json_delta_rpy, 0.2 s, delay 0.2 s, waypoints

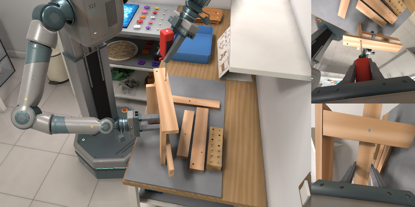R 620 -103 931, 66 75 0, 0 0 -100, 50. L 541 -34 1205, -20 -53 -82, 94 -35 0, 42. Base. Camera 1126 -690 1818, -49 51 -71, 73 69 -1

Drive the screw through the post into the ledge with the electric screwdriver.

{"right": {"position": {"x": 0.1, "y": 0.5, "z": 0.1}, "grip": 0.31}, "left": {"position": {"x": 0.0, "y": 0.0, "z": -16.0}, "rotation": {"roll": 0.3, "pitch": 0.3, "yaw": 0.1}, "grip": 0.24}, "base": {"forward": -0.2, "left": 0.3, "turn_left": 0.1}}
